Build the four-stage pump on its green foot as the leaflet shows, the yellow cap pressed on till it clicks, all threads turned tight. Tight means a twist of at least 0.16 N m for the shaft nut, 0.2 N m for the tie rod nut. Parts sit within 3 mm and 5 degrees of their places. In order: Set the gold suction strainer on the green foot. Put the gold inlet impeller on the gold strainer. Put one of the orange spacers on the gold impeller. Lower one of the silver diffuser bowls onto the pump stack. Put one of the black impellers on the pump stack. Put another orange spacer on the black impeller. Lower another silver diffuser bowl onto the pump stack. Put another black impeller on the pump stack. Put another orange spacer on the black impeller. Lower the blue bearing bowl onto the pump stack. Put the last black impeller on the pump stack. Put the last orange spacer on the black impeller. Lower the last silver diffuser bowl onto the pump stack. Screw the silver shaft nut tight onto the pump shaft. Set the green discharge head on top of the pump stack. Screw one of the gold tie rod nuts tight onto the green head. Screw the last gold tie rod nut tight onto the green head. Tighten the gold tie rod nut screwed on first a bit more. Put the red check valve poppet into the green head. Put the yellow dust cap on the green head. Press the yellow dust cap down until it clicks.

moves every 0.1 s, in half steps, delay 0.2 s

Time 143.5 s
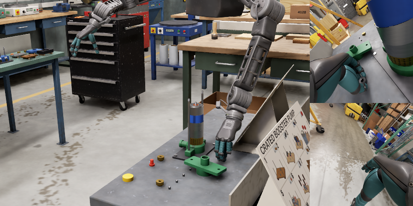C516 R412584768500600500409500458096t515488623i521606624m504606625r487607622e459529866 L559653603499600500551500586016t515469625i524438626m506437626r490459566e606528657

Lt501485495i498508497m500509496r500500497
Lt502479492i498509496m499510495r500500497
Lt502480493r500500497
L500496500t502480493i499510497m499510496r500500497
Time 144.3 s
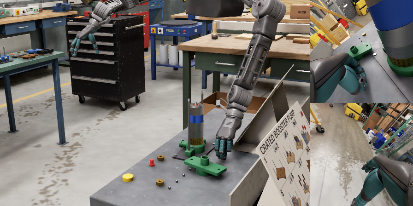C516 R412584768500600500409500458096t515488623i521606624m504606625r487607622e459529866 L559650604499600500551500586013t516468624i524441625m505439625r490459560e607527657

L519392527
L520390529
L520388529r500499499
L518388529e563418540
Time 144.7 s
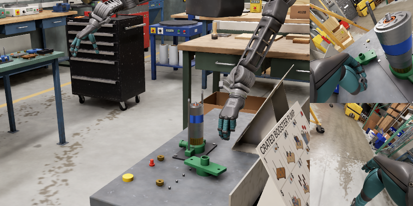C516 R412584768500600500409500458096t515488623i521606624m504606625r487607622e459529866 L563631609499600500551501586013t516468624i524441625m505439625r490458557e618512658

L518388529
L518390529
L519390527
L517394526
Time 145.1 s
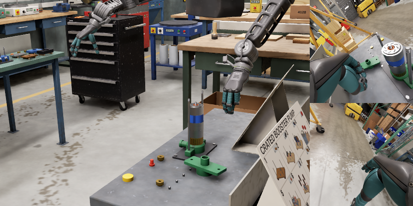C516 R412584768500600500409500458096t515488623i521606624m504606625r487607622e459529866 L567608615499600500551501586013t516468624i524441625m505439625r490458556e631495665

L514414521
L511440517
L504470509
hold
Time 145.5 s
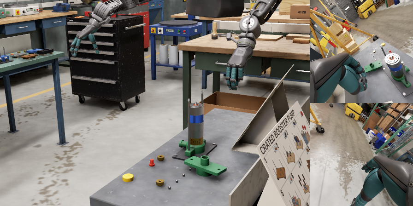C516 R412584768500600500409500458096t515488623i521606624m504606625r487607622e459529866 L570588619499600500551501586013t516468624i524441625m505439625r490458556e636477675

L500500500
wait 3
L502500498
Lt501481494r500499499
L502500498
